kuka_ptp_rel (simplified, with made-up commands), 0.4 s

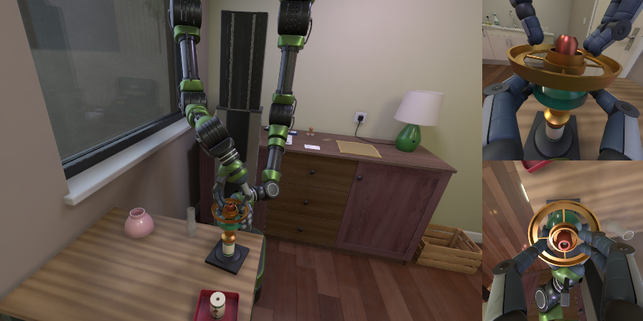R joints -27 20 74 32 -68 124, 553 83 987, 2 0 -100, -21 -98 0, 48, tips 0 -33 145, 12 32 147, -12 33 146. L joints -5 0 48 121 -60 -48, 548 80 922, 97 -22 -4, -22 -97 3, 67, tips 0 42 145, 12 -39 146, -12 -44 146. Torso joints 820. Base. Camera 1175 179 1420, -91 -11 -41, -14 99 6

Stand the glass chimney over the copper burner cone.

R: PTP_REL {A1 0.09, A2 -0.12, A3 0.95, A4 -0.13, A5 -0.75, A6 0.38}
R: GRIP(55.3)
R: SET_index({index_x 0.0, index_y -0.7, index_z 0.1})
L: GRIP(52.5)
